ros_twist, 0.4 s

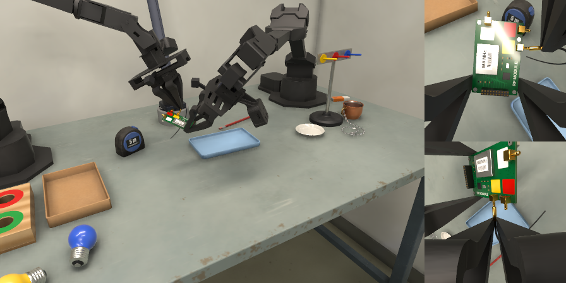R 248 -72 144, 23 39 -89, -63 -64 -44, 2. L 310 -71 116, -47 -44 -76, -76 65 9, 44. Camera 901 -327 394, -79 41 -45, 47 88 -4

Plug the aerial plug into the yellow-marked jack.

right_twist: {linear: {x: 0.000, y: -0.001, z: 0.000}, angular: {x: 0.00, y: 0.00, z: 0.00}}
right_gripper: {position: 0.000}
left_twist: {linear: {x: 0.000, y: 0.000, z: -0.001}, angular: {x: 0.01, y: 0.00, z: 0.00}}
left_gripper: {position: 0.034}
